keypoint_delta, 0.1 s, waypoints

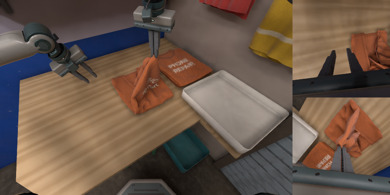R 37 298 489, 7 98 16, -92 0 39, 3. L -276 427 484, 21 92 34, 78 -36 50, 36. Base. Head 0 50. Camera 1348, 0 77 64, 100 0 0

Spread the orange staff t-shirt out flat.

R500500500496500502504500498 L526512525494503499493501499 B500500500 E498500
